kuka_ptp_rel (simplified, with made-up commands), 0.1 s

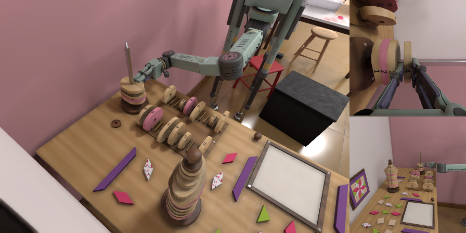R joints 1 88 111 109 5 -101 -19, 734 -412 120, 98 -18 1, -1 0 100, 15. Torso joints 594. Base. Camera 1310 16 695, -61 -24 -76, -43 90 6

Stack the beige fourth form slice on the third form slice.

GRIP(8.4)
